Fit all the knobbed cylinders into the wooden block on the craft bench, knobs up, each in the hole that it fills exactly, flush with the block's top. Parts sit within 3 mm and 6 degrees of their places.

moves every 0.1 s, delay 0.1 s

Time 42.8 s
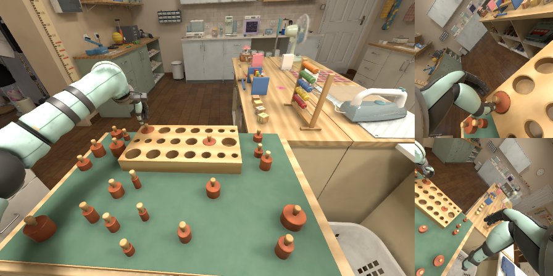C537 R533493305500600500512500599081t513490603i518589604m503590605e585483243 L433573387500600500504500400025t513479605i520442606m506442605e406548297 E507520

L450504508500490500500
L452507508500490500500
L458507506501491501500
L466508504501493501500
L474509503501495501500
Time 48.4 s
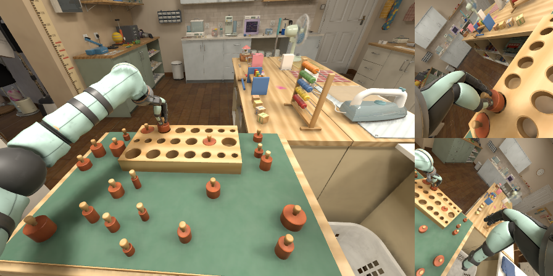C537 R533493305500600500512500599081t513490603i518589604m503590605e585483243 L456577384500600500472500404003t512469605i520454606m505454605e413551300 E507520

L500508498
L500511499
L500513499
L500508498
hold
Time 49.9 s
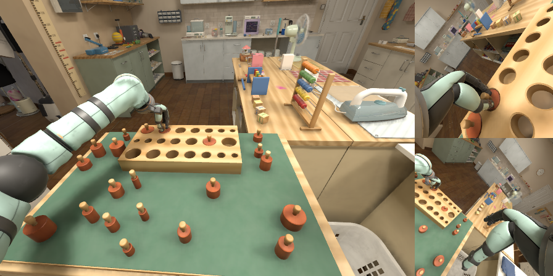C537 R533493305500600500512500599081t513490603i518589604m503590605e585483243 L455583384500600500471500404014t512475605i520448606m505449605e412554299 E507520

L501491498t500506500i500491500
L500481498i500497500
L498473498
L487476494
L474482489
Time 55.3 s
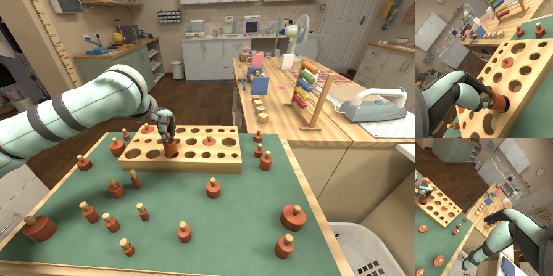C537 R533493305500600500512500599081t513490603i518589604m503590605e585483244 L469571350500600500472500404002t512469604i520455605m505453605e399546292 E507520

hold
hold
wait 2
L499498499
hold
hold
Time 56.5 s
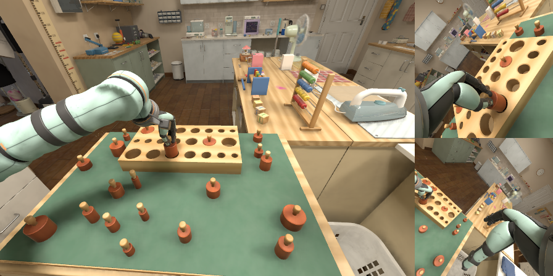C537 R533493305500600500512500599081t513490603i518589604m503590605e585483244 L469575350500600500472500404002t512469604i520455605m505453605e398548292 E507520

L500521499
L500522498
L500513498
L500503499
hold
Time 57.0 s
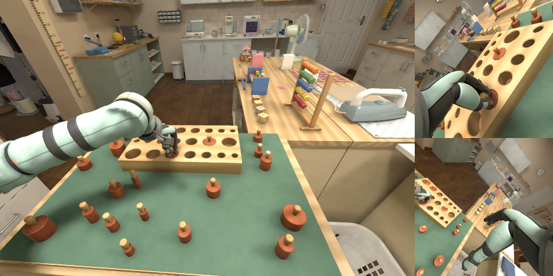C537 R533493305500600500512500599081t513490603i518589604m503590605e585483244 L469583350500600500472500404002t512469604i520455605m505452605e397553292 E507520

hold
L501498499500499500500t500496499i500502500
Lt500499500i500501500m500501500
L500498499t500501500i500499500m500499500
L500498499500499500500t500501500i500498500m500498500
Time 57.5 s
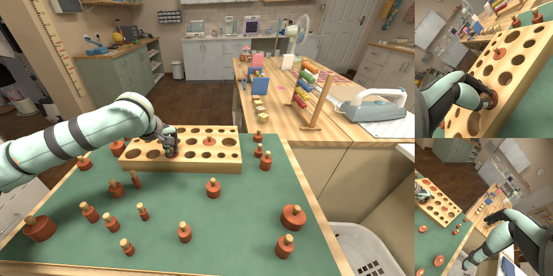C537 R533493305500600500512500599081t513490603i518589604m503590605e585483244 L469583350500600500472500404004t512470605i520455606m505452605e398553292 E507520

Lt500502500i500498500m500498500
Lt500503500i500497500m500497500
L500495499t500506500i500492500m500495500
L500491499500499500500t501508500i500489500m500492500
L500482499i500492500m500494500
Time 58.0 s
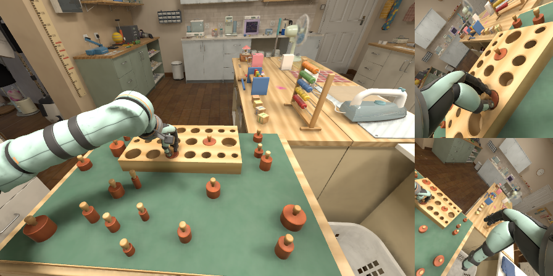C537 R533493305500600500512500599081t513490603i518589604m503590605e585483244 L469582350500600500474500403017t512476605i520447606m505446605e398552292 E507520

L499475497
L492476491500498500500
L484481483500495500500
L474489474500492500500
L467496469500490500500
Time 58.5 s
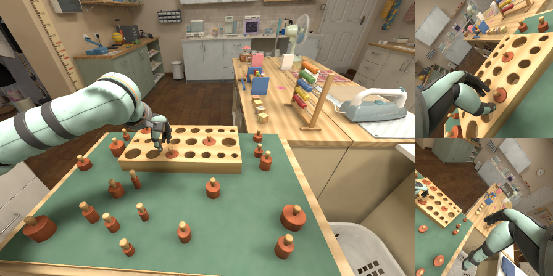C537 R533493305500600500512500599081t513490603i518589604m503590605e585483243 L462572343500600500481500402024t513479605i520443606m505442605e392544287 E507520

L467501469499490500500
L471504472499491501500
L477506478499493501500
L483507483499494500500
L490508489
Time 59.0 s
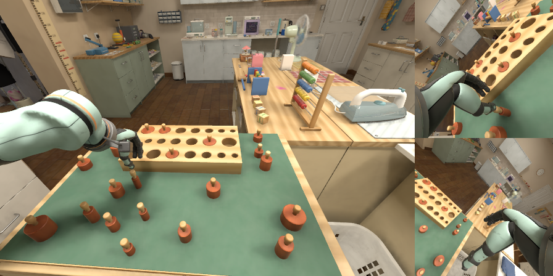C537 R533493305500600500512500599081t513490603i518589604m503590605e585483244 L447576330501600500497500400024t513479605i520443606m505442605e380540273 E507520

L496507494
L498504498500499501500
hold
L501499499500500500500
hold
L501498498
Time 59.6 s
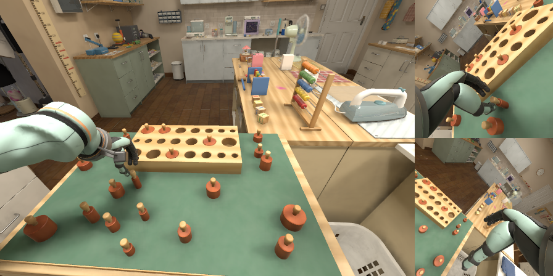C537 R533493305500600500512500599081t513490603i518589604m503590605e585483244 L446578329500600500498500400024t513479605i520443606m505442605e379540272 E507520

L501500498t500496500i500504500m500503500
L500509499t500494500i500506500m500505500
L500518499t500494500i500506500m500505500
L500516499t500495500i500507500m500505500
L500510499t500495500i500507500m500505500
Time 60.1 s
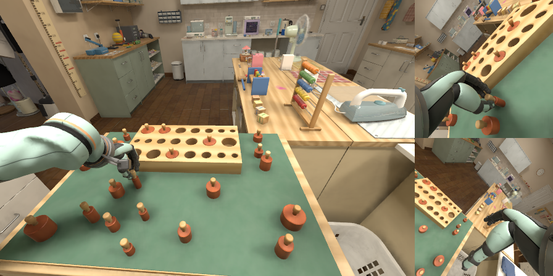C537 R533493305500600500512500599081t513490603i518589604m503590605e585483244 L446584329500600500498500400012t513473605i520449606m505448606e378542272 E507520

L500504499t500495500i500507500m500506500
Lt500495500i499507500m500506500
Lt500494499m500506499
L501496499t500497499m500501499
L505487500500501500500t500492497i499503498m500502498
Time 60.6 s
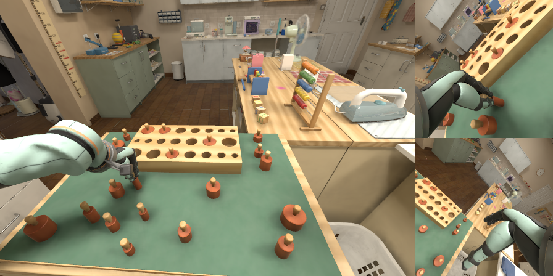C537 R533493305500600500512500599081t513490603i518589604m503590605e585483244 L446585329500600500498500400002t513470605i520457606m505454606e378543272 E507520

L512477502500502500500t501492497
L526475506500505500500t501494498i500501499m500502499
L541478509500509500500
L549483512500510500500i500499500
L551487512501511500500
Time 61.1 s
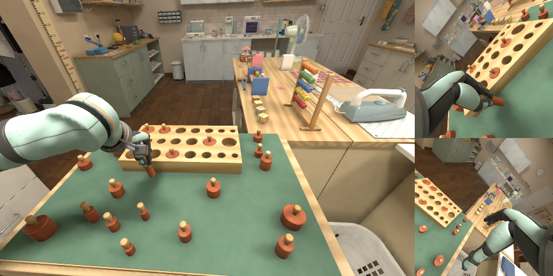C537 R533493305500600500512500599081t513490603i518589604m503590605e585483244 L462574334500600499486499401001t512470605i520459605m505453605e389543285 E507520

L551490512501511500500t502494498
L551491512501511500500t502493498m500503499
L551490512501511499500
L550491512501511499500
L549492512501511500500
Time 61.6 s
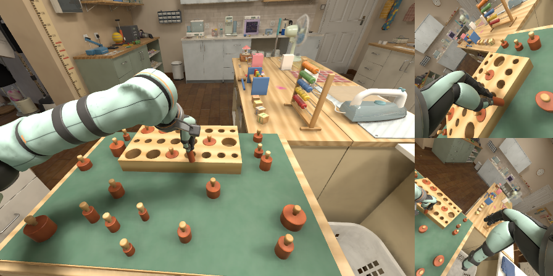C537 R533493305500600500512500599081t513490603i518589604m503590605e585483244 L490570341499600499466499406000t514469604i519459605m505453606e412544299 E507520

L549492511501510499500
L544494510501509499500
L538497509501508499500
L530501507501507499500
L523504505501505499500
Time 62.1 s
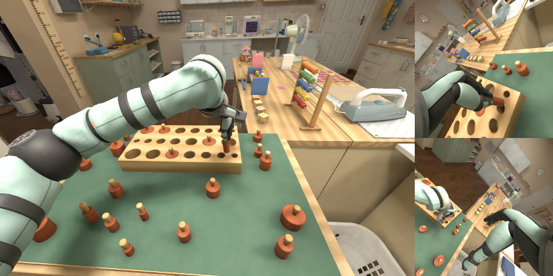C537 R533493305500600500512500599081t513490603i518589604m503590605e585483243 L512568347499600499451499413000t514469604i519459605m505453606e433545304 E507520

L514506503501503499500
L505507501
L501504500t499495498
Lt499496499
L499499499
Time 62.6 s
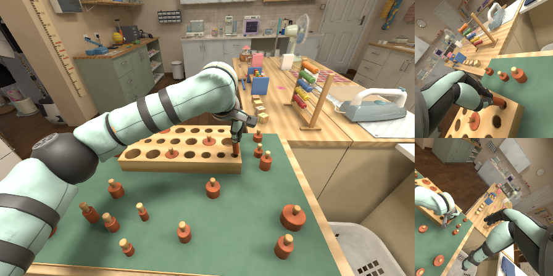C537 R533493305500600500512500599081t513490603i518589604m503590605e585483243 L517571348500600500448500414000t513469604i519459605m505453606e436547305 E507520

hold
Lt499495498
hold
L498500499
L497501500
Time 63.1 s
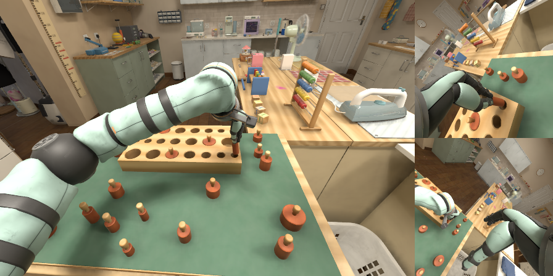C537 R533493305500600500512500599081t513490603i518589604m503590605e585483243 L516572348500600500448500414000t513469604i519459605m505453606e436548305 E507520

L497502501
L498503500
L500506498
L502512497
L503518496
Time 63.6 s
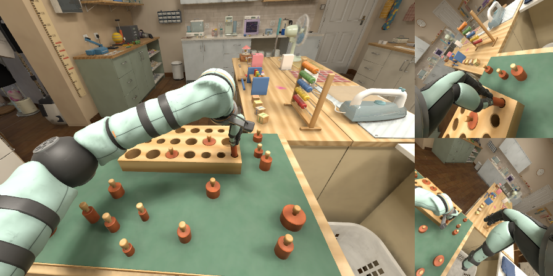C537 R533493305500600500512500599081t513490603i518589604m503590605e585483243 L516576348500600500448500414000t513469604i519459605m505453605e435550305 E507520

L503523495
L502522495
L500511498
hold
Lt500494499
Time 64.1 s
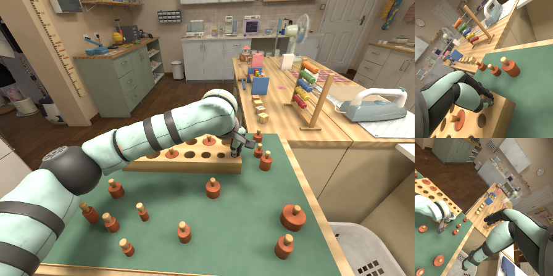C537 R533493305500600500512500599081t513490603i518589604m503590605e585483243 L517583347500600500448500414000t513469604i519459605m505453605e435555305 E507520

Lt500493498
Lt500497499i500499500m500502499
Lt500501500i500501500m500501500
Li500499500m500499500
L500499499500499500500t500502500i500498501m500498500
Lt500503500i500497501m500497500
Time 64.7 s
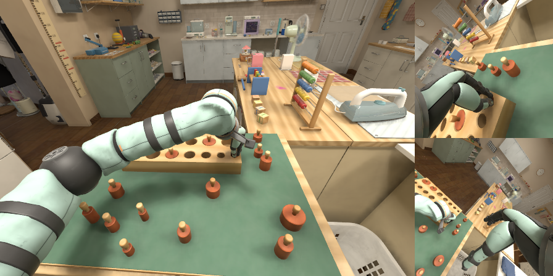C537 R533493305500600500512500599081t513490603i518589604m503590605e585483244 L517583347500600500449500414003t513470604i519458606m505452605e435555305 E507520

L499498498t500504500i500497501m500497500
L499496499t500510500i500485501m500491500
L500494499500499500500t500510500i500483499m500491500
L500487499t500506500i500487499m500494500
L500478499t500501500i500495499
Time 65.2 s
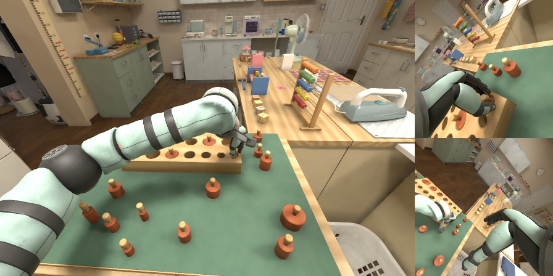C537 R533493305500600500512500599081t513490603i518589604m503590605e585483243 L517580347500600500450500413026t513480604i519442606m505442605e436553305 E507520

L501475493
L503479483
L507485472
L510490460
L512495453
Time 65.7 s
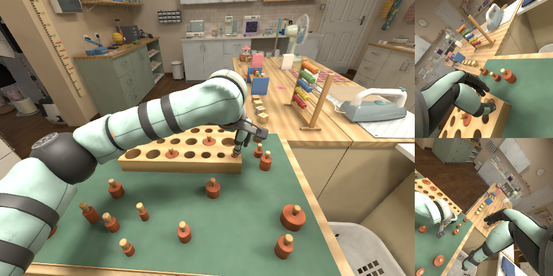C537 R533493305500600500512500599081t513490603i518589604m503590605e585483243 L520572335500600500450500413025t513479604i519442605m505442605e436546305 E507520

L513498451500501500500i501501500
L513500450
L513500450e515491499
L513501450499501500500e517492499
L512501452
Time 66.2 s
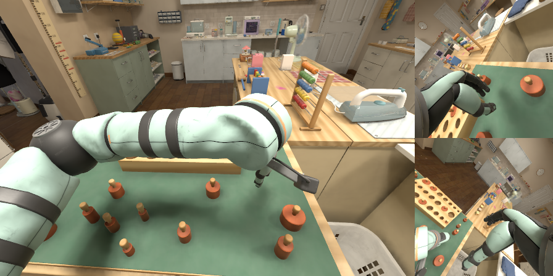C536 R533493305500600500512500599081t513490603i518589604m503590605e585483244 L527573309500600501449501414024t513479604i520443605m505442605e443540304 E507520

L511502456
L510502461
L508503468
L506504474
L504505481
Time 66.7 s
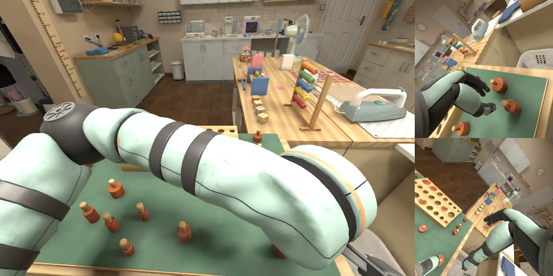C536 R533493305500600500512500599081t513490603i518589604m503590605e585483244 L532575290500600501449500414024t513479604i520443605m505442605e453532302 E507520

L501507489
L500505495
hold
L499499499
hold
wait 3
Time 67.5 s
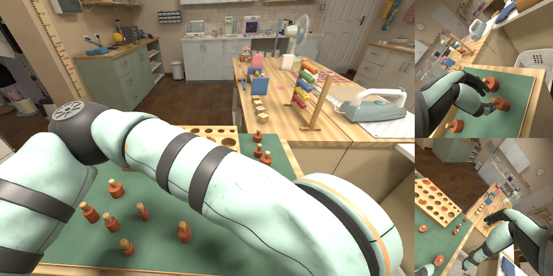C537 R533493305500600500512500599081t513490603i518589604m503590605e585483244 L533577287500600500449500414024t513479604i520443605m505442605e455532302 E507520

L499499500
hold
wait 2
L499509498t500495500i500505500m500504500e500515503
L498519498e500522504
L498518499i500506500m500504500e499517503
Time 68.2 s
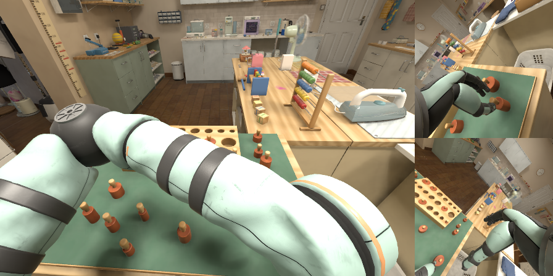C536 R533493305500600500512500599081t513490603i518589604m503590605e585483244 L533581287500600500449500414020t513477604i520445606m505444605e455537303 E507520

L499511499t500496500i500506500m500504500
Lt500496500i500506500m500504500
L499500498t500496500i499506500m500505500
Lt500496500i499506500m500505500
L499497500t500496500i500506499m500505500
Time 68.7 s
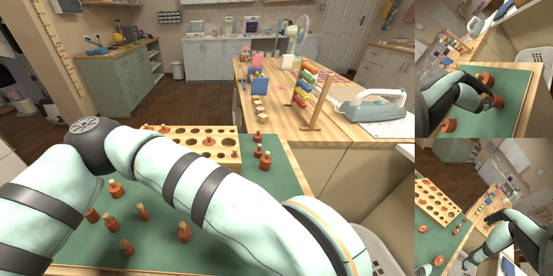C536 R533493305500600500512500599081t513490603i518589604m503590605e585483244 L533585287500600500449500414007t513471604i520454606m505451605e455539303 E507520

L497488504t500499500i500502499m500501500
L492480510t500495499i499502499m500501499
L484479523t500494498
L477481534t500493498i499503500m500503499
L473485540
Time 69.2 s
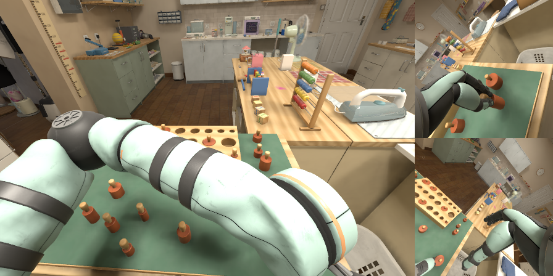C536 R534493305500600500512500599081t513490603i518589604m503590605e585483244 L528578295500600500449500414003t513469604i520456606m505452605e444537304 E507520

L473489542t500495499i499504499m500504499e463517502
L473490543
L473491542t501495498
L473491542
L473490542
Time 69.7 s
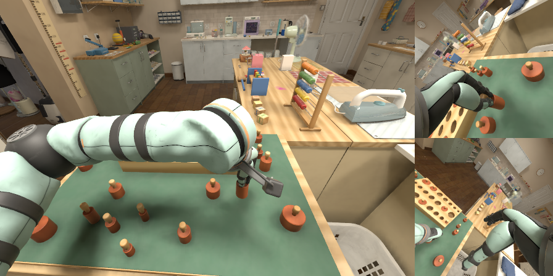C536 R533494305500600500512500599081t513490603i518589604m503590605e585484244 L513573319500600500448500414003t513470605i520457606m506453606e426544304 E507520

L473491541
L474492540
L477494536
L480496530
L484498524e497510500
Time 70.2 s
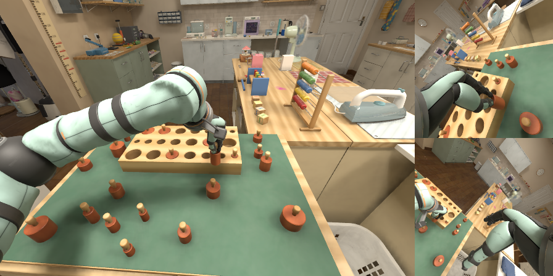C536 R533494305500600500512500599081t513490603i518589604m503590605e585483244 L500570340500600500448500414003t513470604i520457606m506453606e418547302 E507520

L487500519
L492504512
L496505505
L499503501
hold
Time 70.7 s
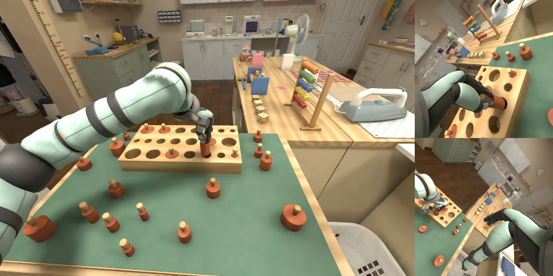C537 R533493305500600500512500599081t513490603i518589604m503590605e585483243 L495571348500600500449500414003t513470604i520457606m506453606e417550301 E507520

hold
hold
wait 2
L501498498
hold
hold
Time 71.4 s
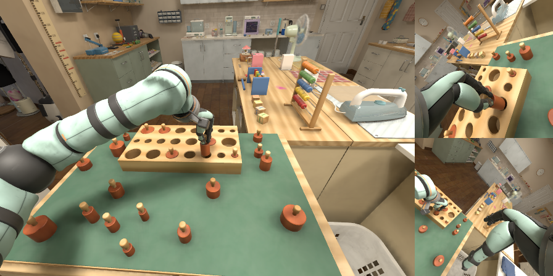C537 R533493305500600500512500599081t513490603i518589604m503590605e585483244 L495571348500600500449500414003t513470604i520457606m506453606e417550301 E507520

hold
L500500500
L501502502
L501503501i500502499m499503498
L500503499
L500508498
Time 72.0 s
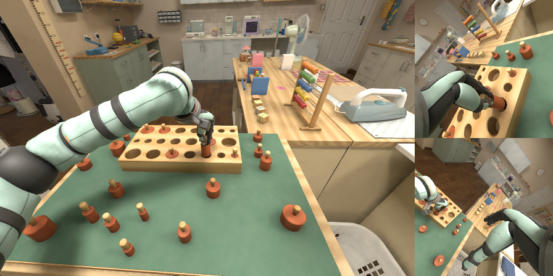C537 R533493305500600500512500599081t513490603i518589604m503590605e585483243 L495573349500600500449500414002t513470604i520457606m505453605e417551301 E507520

L501515497
L501521497
L500522498
L500513498
L500503498
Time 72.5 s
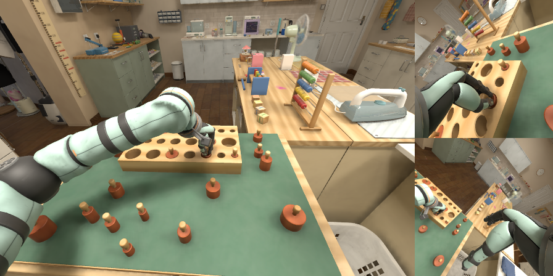C537 R533493305500600500512500599081t513490603i518589604m503590605e585483243 L496583348500600500449500414002t513470604i520457606m505453605e416557301 E507520

hold
hold
L500498499500501500500t500496499i500501500
Lt500499500m500501500
Lt500501500i500499500m500499500
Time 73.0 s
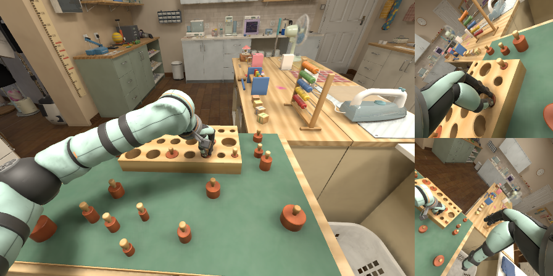C537 R533493305500600500512500599081t513490603i518589604m503590605e585483243 L496583348500600500448500415003t513470604i520457606m505453605e416557301 E507520

L500498498500501500500t500501500i500498500
Lt500502500i500497500m500498500
L500497499t500502500i500497500m500497500
L500495499t500505500i500492500m500494500
L500491499500501500500t500508500i500487500m500491500
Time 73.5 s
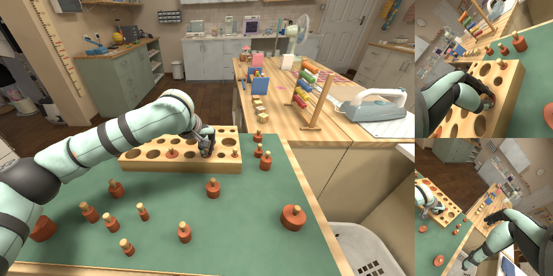C537 R533493305500600500512500599081t513490603i518589604m503590605e585483243 L496583348500600500447500415010t513473604i520453606m505449605e416557301 E507520

L500483499t500506500i500490500m500494500
L500476497t500503500
L501477490
L503482482
L504491470500499500500
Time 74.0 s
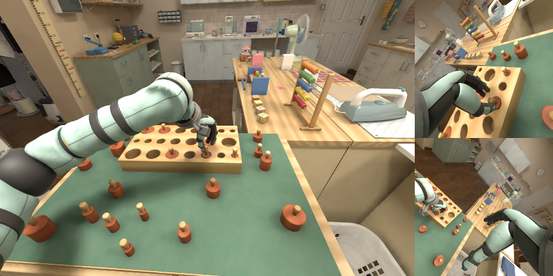C537 R533493305500600500512500599081t513490603i518589604m503590605e585483244 L496573343500600500447501415024t513479604i520443606m505443605e416551301 E507520

L505499461m501500500
L505504460499499500500
L505506465
L505508472
L503509479
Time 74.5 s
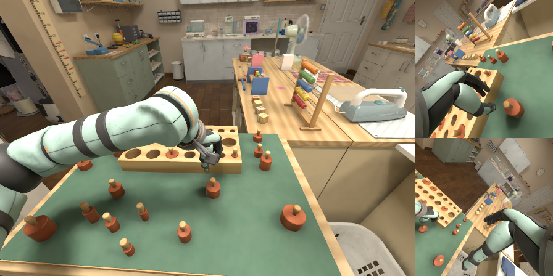C537 R533493305500600500512500599081t513490603i518589604m503590605e585483244 L499576326500600500448500415024t513479604i520443606m506443605e414548300 E507520

L502509487
L501507494500499500500
L500504497
hold
hold
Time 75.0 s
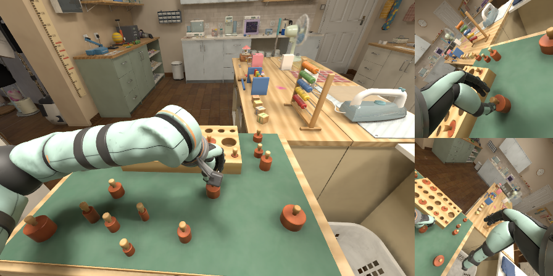C537 R533493305500600500512500599081t513490603i518589604m503590605e585483244 L499579322500600500448500414024t513479604i520443606m506443605e414550300 E507520

hold
L500509499t500495500i500506500m500505500
L499519499
L499517499t500495500i500507500m500505500
L500510499t500496500i500507500m500505500
L500504499t500496500i500507500m500505500
